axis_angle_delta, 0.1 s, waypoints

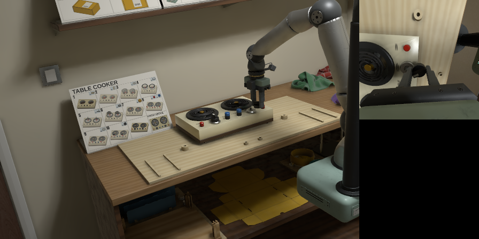R 475 92 125, 0 -1 -100, -99 -12 0, 35. Base. Camera -776 1033 690, 85 -38 -36, -45 -89 -11

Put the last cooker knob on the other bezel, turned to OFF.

position: 3.6 1.2 1.5; rotation: 0.01 -0.01 -1.00 28.9; gripper: 0.0
base: 0.0 0.0 -0.1
